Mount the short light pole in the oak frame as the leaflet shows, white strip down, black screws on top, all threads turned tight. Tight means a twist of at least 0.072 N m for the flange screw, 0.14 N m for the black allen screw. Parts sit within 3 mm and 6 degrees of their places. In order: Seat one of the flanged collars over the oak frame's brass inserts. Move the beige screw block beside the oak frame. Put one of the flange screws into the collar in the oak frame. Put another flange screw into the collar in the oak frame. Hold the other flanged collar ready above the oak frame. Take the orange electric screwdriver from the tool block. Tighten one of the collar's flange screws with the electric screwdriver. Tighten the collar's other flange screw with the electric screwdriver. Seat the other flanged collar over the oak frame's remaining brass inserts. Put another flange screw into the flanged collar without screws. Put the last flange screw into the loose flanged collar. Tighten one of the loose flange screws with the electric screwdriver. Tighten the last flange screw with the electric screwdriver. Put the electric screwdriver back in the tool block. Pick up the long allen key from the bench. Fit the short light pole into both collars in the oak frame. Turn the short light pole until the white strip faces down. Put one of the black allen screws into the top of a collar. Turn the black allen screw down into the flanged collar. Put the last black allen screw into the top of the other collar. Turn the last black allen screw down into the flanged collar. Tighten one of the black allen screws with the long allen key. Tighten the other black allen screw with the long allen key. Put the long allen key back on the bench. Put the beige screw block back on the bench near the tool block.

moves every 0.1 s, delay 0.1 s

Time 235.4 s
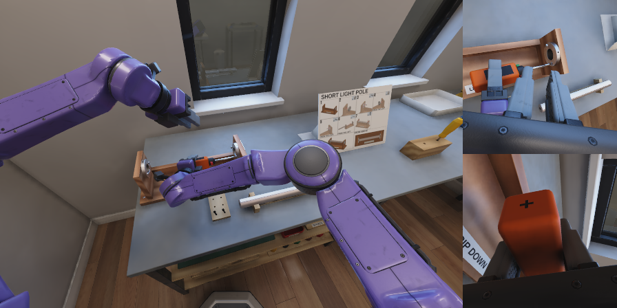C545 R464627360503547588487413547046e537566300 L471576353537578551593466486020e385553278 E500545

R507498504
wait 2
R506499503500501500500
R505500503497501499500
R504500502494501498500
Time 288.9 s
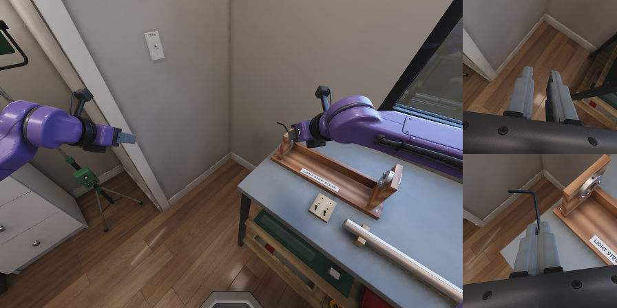C545 R548589355483571568597500524003e620553261 L418589352520571568596500473020e364573246 E500545

B519498418
B518498420
B517498423
B516498427
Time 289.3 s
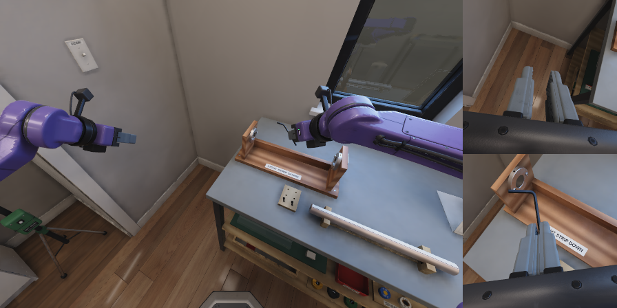C545 R547589355483571568597500524003e619553261 L418589352520571568596500473020e364573246 E500545

B516498430
B515498434
L499500500 B514498438
B513498443
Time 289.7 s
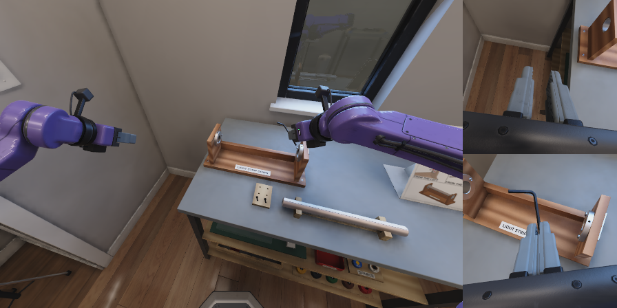C545 R547589355483571569597500524003e619553261 L418589352519571568596500473020e364573246 E500545

R499499499 B512499447
B510499453
B509499457
B508499462
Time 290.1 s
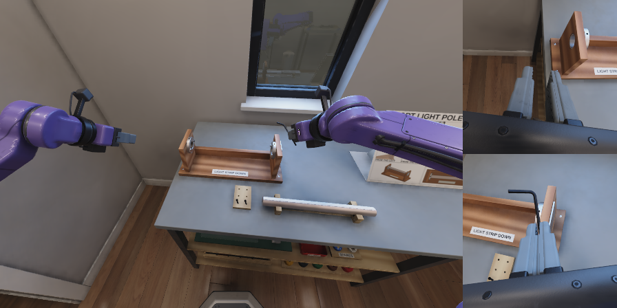C545 R547589355483571568597500524003e619553261 L418589352519571568596500473020e364573246 E500545

B507499468
L499500499 B505499475
R499500500 B504499480
B502499486
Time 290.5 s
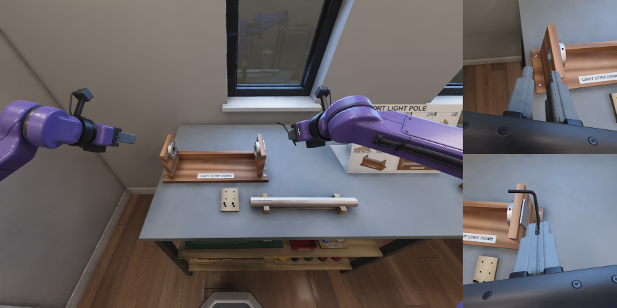C545 R547589355483571568597500524003e619553261 L418589352519571568596500473020e364573246 E500545

R498499500500499500500 L499499499 B501499492
R499500500
hold
hold
